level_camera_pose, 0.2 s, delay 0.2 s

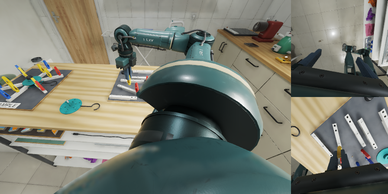R -93 343 505, -1 100 0, 46 0 89, 11. L -375 292 -258, 0 100 0, 43 0 90, 110. Base. Head -65 45. Camera 457, 0 70 71, 100 0 0
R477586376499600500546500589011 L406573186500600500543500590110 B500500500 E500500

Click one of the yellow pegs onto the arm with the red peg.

R477589376499600500546500589000
